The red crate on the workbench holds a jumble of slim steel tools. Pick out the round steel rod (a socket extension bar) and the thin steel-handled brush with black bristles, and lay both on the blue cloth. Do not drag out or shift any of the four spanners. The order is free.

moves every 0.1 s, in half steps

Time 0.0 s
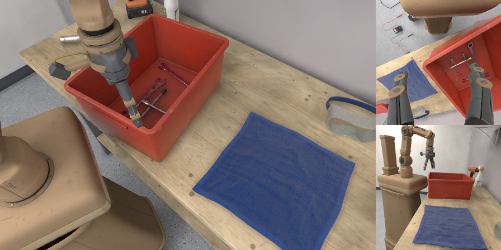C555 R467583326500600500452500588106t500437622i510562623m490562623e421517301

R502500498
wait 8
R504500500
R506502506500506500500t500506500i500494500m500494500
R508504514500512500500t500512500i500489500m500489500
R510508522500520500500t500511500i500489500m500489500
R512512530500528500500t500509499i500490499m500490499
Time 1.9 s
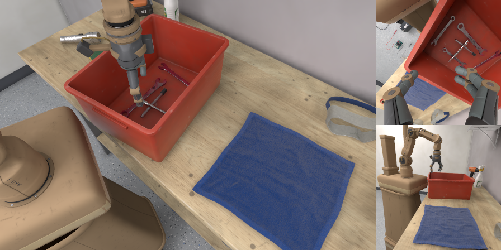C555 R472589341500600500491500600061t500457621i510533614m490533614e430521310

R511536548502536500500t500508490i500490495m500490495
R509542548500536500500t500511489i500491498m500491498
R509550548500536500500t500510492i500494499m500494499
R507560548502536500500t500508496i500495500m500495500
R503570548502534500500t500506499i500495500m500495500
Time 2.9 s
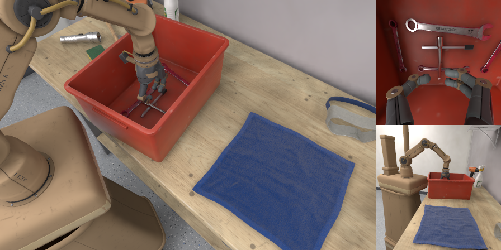C555 R472624363500600499549501587022t500480608i510517609m490517609e443538330

R498534500502506500500t500501499i500497499m500497499
R500516498t500501500i500499500m500499500
Rt500502499i500499499m500499499
Rt500502500i500501500m500501500
hold
R500500500i500501501m500501501
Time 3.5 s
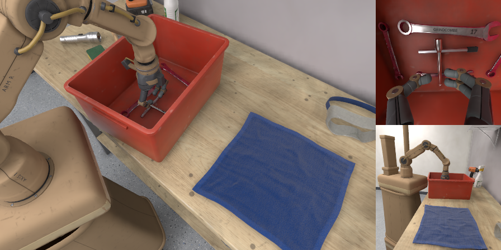C555 R472629364500600500551500586020t500482608i510516609m490516609e444540331

hold
R502508500
R504522500
R504536500
R502542500
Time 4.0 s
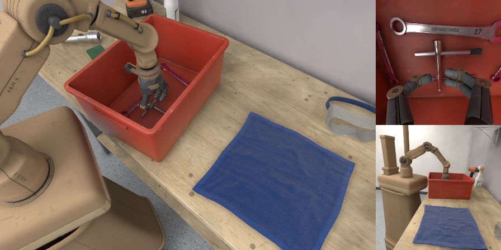C555 R472635364500600500551500586020t500482608i510517609m490517609e445543333

R500538500
R500526500
R502518498
R502514498
R502510498
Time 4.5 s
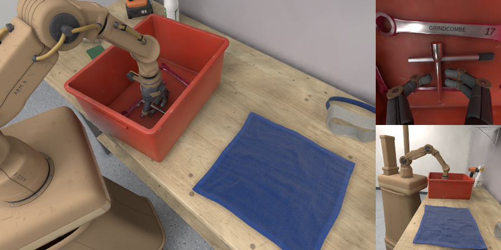C555 R472641364500600500551500586020t500482608i510517609m490517609e447548335

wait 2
R500500498
hold
Rt500505500i500495500m500495500
hold
Ri500495500m500495500
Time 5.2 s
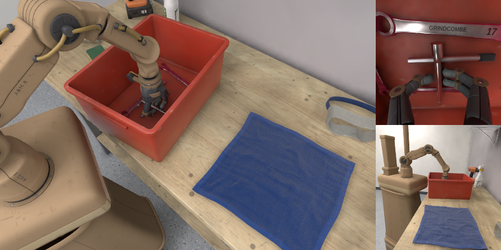C555 R472642364500600500551500586012t500486608i510513609m490513609e447548335

Rt500503500i500495500m500495500
Rt500503500i500495500m500495500
Rt500503500i500495500m500495500
Rt500499500i500499500m500495500
Rt500503498i500497498m500497498
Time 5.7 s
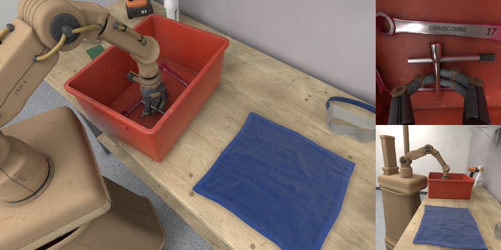C555 R472641364500600500551500586006t500488608i510509610m490508610e447548335

Rt500507495i500494496m500494496
Rt500511492i500491494m500492494
hold
Rt500512493i500491496m500491495
hold
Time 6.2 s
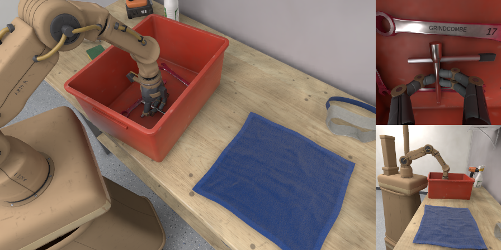C555 R472641364500600500551500586004t500489608i510507609m490507609e447548335

hold
Ri500491495
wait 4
R502492500
R500482502
R498472504500498500500
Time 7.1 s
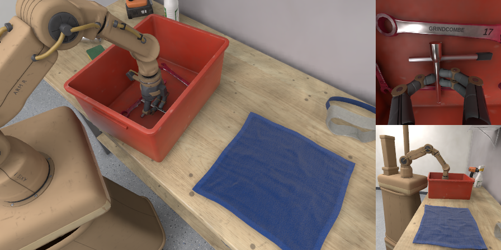C555 R472640364500600500551500586004t500489608i510507609m490508609e446547334

R496462506500496500500
R492442512500494500500
R488426518500490500500
R482414524502486500500
R476408526502484500500
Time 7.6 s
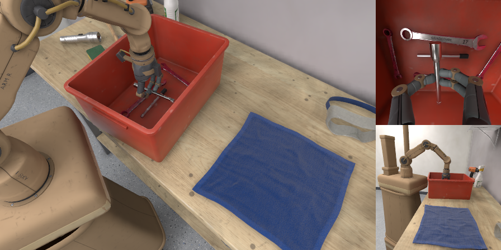C555 R469623369500600501544499590004t500489608i510507609m490508609e441539332

R480404524502482500500
R494404518502482500500
R528420498504490498500
R564438477506498496500
R586458461508502496500
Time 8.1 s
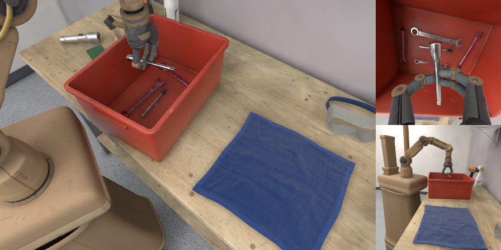C555 R473600371503600504534495594004t500489608i510507609m490508609e438533327

R591474451508506494500
R589484443506508492500
R585490439504508492500
R581494433504510492500
R579498429502510492500
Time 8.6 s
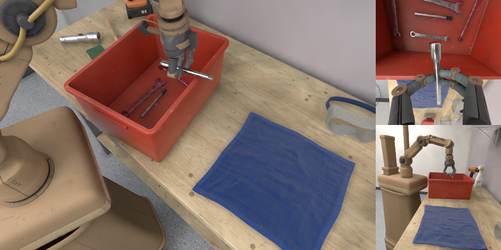C555 R494595358508599510539488591004t500489608i510507609m490508609e447535320

R575498423502510490500
R571500419502512490500
R567502417500512490500
R563504413500510492500
R557506409500510492500
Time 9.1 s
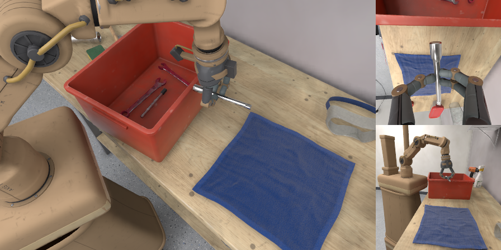C555 R515595334517598511547482586004t500489608i510507609m490508609e455538311

R553508405498510492500
R547512404496510492500
R543516404496510492500
R537522404496508494500
R533528404496508496500
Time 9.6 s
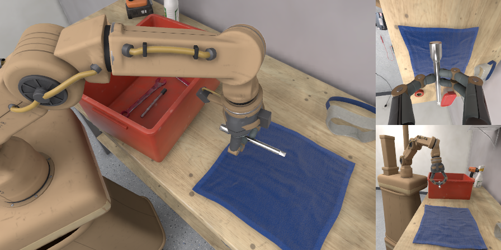C555 R527598309524597507553481582004t500489608i510507609m490508609e461543300

R525542408496506498500
R517560420496504502500
R506580454498498508500
R496596488498494512500
R490602506498494514500
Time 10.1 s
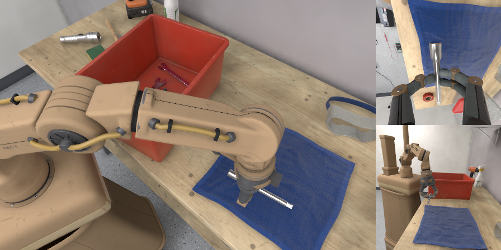C555 R530616293519598506554485583004t500489608i510507609m490508609e467554293

R486600512498492512500
R486592510500494508500
R490578508500496506500
R494556504500498504500
R496538502
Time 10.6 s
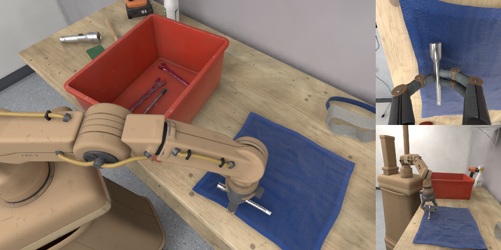C555 R527639295511599506551489585004t500489608i510507609m490508609e470568294

R498526500
R500518500
hold
R500502500t500511492m500490493
hold
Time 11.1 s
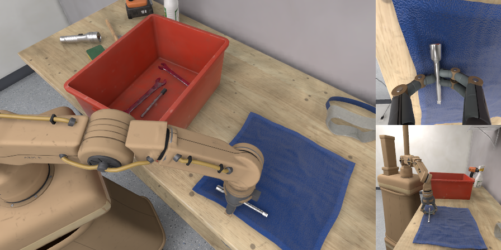C555 R527643295511599506551489585004t500489608i510507609m490508610e470570294

hold
Rt500509494i500494497m500492495
R502500500t500503498i500498499m500497498
Rt500499500i500501500m500501500
R502498502t500498500
R504484502t500498500i500502500m500502500
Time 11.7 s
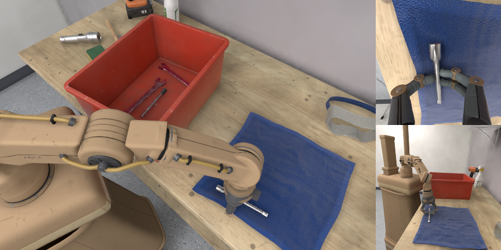C555 R527643295511599506551489585006t500488608i510509609m490509610e470570294

R504464500t500498500i500503500m500503500
R504442500500498498500t500495500i500507500m500507500
R504424500500496498500t500494500i500508500m500508500
R504410498500494496500
R504402500500492492500t500498500
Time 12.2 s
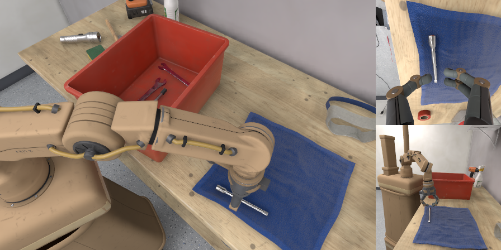C555 R528626296513599506549488586020t500482608i510516609m490516610e468560294

R502398504498490492500
R496402512498486492500
R486416536498478494500
R477432560498470496500
R469452574498466500500
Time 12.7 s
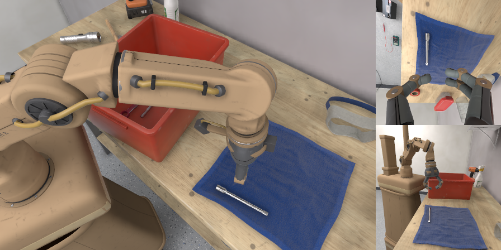C555 R525601303519598507532487594022t500481608i510518609m490518610e462544298

R465468578498466502500
R461478578498464502500
R459484578500464504500
R455488576500464504500
R453492575498464504500
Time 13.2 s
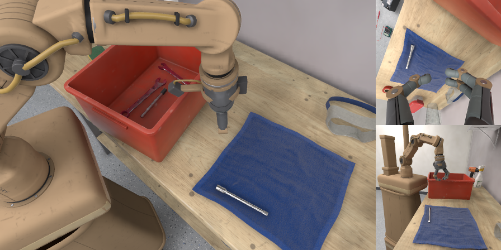C555 R514595325514598511499489599022t500481608i510518609m490518610e454536306

R449496571498466506500
R447498569498466506500
R445500565500464506500
R443502561500464506500
R441506557498464506500
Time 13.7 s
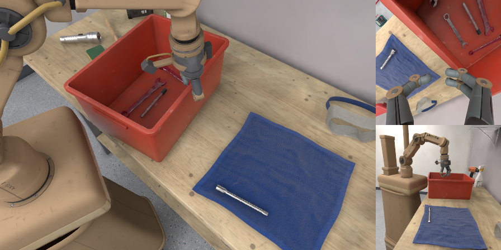C555 R500594342507599511470491595022t500481608i510518609m490518610e448532314

R441510553498466504500
R441516549498466504500
R440520545498464506500
R440528541498464506500
R442538539498466506500
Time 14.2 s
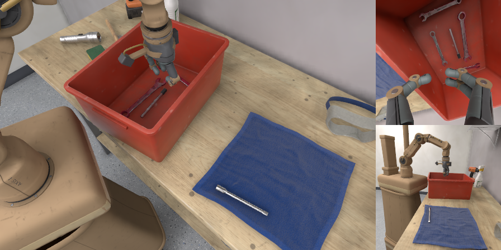C555 R481600357499600509438492578022t500481608i510518609m490518610e442530320

R444552535498466506500
R446566531498466504500
R454578520498470504500
R462586512498474504500
R474582504500480502500
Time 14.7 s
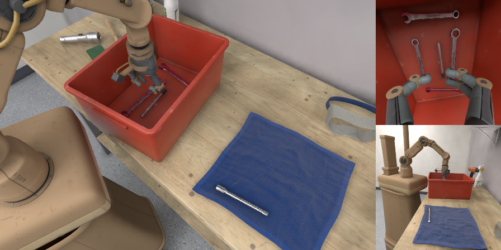C555 R468616364494600505420492559022t500481608i510518609m490518610e441535328

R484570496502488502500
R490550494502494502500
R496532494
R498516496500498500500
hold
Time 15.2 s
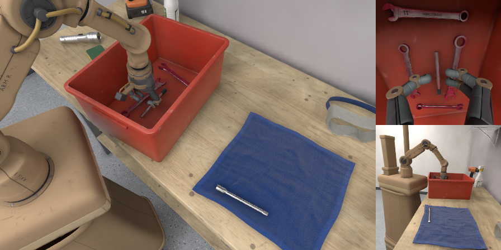C555 R464631364492600505415491551022t500481608i510518609m490518610e443539331

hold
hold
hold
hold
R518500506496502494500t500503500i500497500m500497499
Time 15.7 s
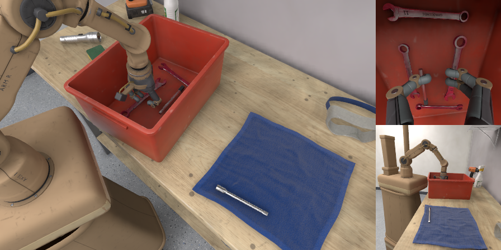C555 R464631364492600505415491551022t500481608i510518609m490518610e443539331

R534502514492502490500t500503499i500498499
R548504523490502484500t500502500i500498500
R556506529490502480500t500502499i500498499m500498499
R558508531488502480500t500505498i500496498m500496498
R556514529490502480500t500499500i500499500m500499500
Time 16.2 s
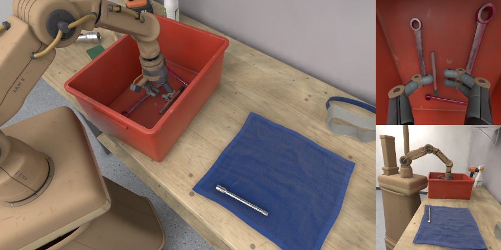C555 R477633370506600495415508553014t500486607i510514608m490514608e445549337

R538532520494502486500t500499501m500501501
R518544508498502492500
R506538502500500496500i500501501
R502528500
R500520498
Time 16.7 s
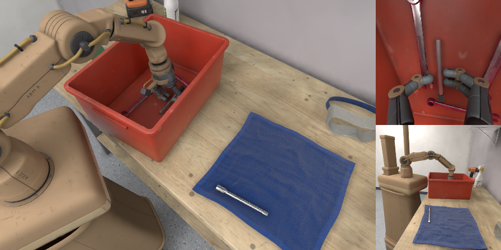C555 R482642373513599491417516553015t500485608i510514609m490514609e447560341

R500514498
R500508498
hold
hold
Rt500505500i500495500m500495500
hold
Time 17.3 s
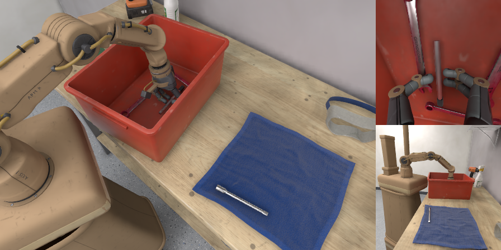C555 R482643373513599492417516553013t500486608i510513609m490514609e447561341

Rt500505500
Rt500503500i500495500m500495500
Rt500499500i500500501m500500501
Rt500502498i500498499m500498499
Rt500506496i500496497m500496497
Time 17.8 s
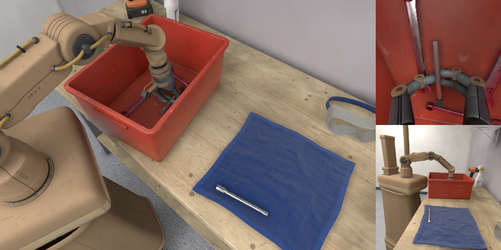C555 R482644373513599492417516553006t500489608i510509609m490509609e447561341

Rt500508495i500494496m500494496
hold
Rt500508496i500493497m500493497
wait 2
Rt500508495
R502494498
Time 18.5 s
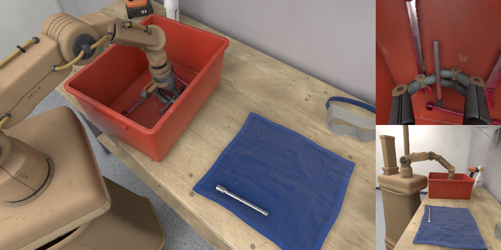C555 R482644373513599492417516553004t500490608i510509609m490509609e447561341

R502486500
R504476500
R504464498
R506446496
R510426496
